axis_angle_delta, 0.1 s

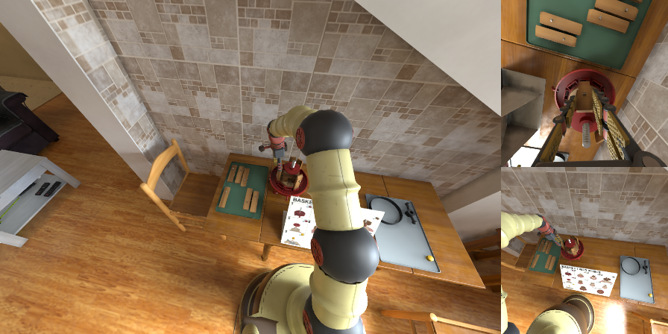R 680 95 970, 4 -16 -99, 98 21 0, 34. Base. Camera 55 200 1749, 61 5 -79, 9 -100 0

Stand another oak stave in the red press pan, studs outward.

position: -0.2 0.0 0.8; rotation: -0.05 0.08 1.00 1.2; gripper: 2.5
base: 0.0 0.0 0.0
